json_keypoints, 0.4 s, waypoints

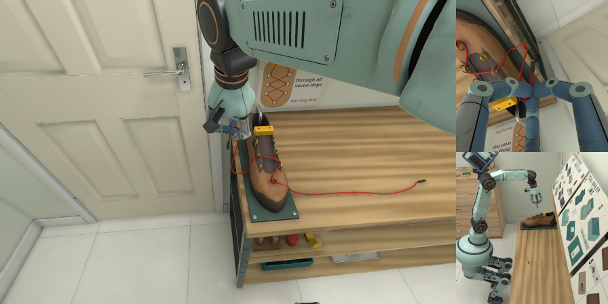R 466 164 990, 20 -3 -98, 84 52 16, 0, tips 0 -8 134, 6 5 135, -5 4 133. Base. Head -5 46. Camera 92 203 1305, 70 -6 -72, -8 -100 0
{"arm": {"points": [442.2, 167.7, 1107.5, 457.7, 159.0, 988.4, 474.5, 169.4, 991.5], "thumb": [0.0, -8.2, 133.6], "index": [6.3, 4.9, 134.5], "middle": [-4.7, 3.7, 133.2]}, "base": [0.0, 0.0, 0.000], "head": [-0.082, 0.799]}

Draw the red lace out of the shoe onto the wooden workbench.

{"arm": {"points": [446.6, 81.3, 1143.9, 463.8, 74.0, 1024.9, 477.1, 88.8, 1027.6], "thumb": [0.0, -2.2, 129.7], "index": [-2.0, -1.2, 128.4], "middle": [1.0, -0.3, 128.5]}, "base": [0.1, 0.0, 0.000], "head": [-0.085, 0.799]}
